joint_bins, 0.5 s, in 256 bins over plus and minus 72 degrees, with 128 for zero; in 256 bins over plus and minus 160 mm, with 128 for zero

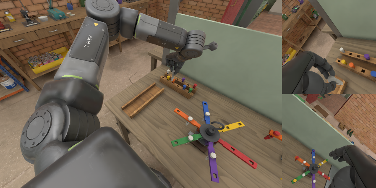R joints 118 53 -61 98 -94 112 -138, 416 -286 510, 0 0 -100, 100 0 0, 96, tips 15 -12 123, 21 106 124, 4 106 125, -13 107 122, -28 104 102. L joints 115 40 -120 99 -109 87 -67, 532 283 202, 1 0 -100, -56 -83 -1, 10, tips 15 -35 125, 24 -60 125, 6 -62 125, -10 -42 56, -22 -42 51. Torso joints 318. Base. Head 45 48. Camera 59 56 587, 45 47 -76, 71 -71 -2

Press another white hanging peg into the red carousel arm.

128 128 128 129 128 128 128 255 128 128 128 128 128 128 128 128 128 128 128 128 128 128 128 135 91 127 109 182 158 198 0 128 128 128 128 128 128 128 128 128 128 127 128 128 128 128 129 128 128 128 128 128
